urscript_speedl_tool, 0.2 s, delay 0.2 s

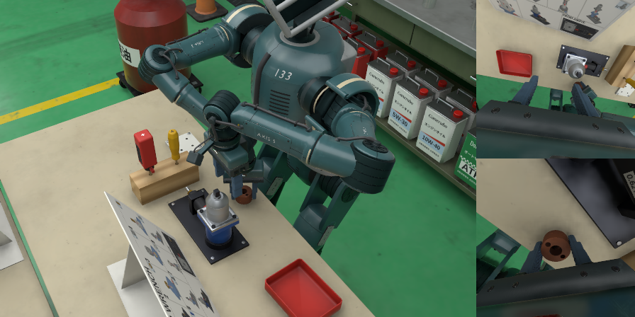R 8 1135 1070, 1 100 4, -100 1 -1, 49. L -28 865 857, 4 100 3, -52 0 85, 66. Base. Camera 1163, 0 68 73, 100 1 0

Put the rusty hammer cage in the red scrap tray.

speedl(in_tool([0.077, 0.063, -0.196, 0.00, 0.00, 0.37]), a=5) # right
rq_move(177) # right
speedl(in_tool([-0.019, -0.153, -0.089, 0.00, 0.00, 0.00]), a=5) # left
rq_move(102) # left
set_base([0.000, 0.000, 0.00])
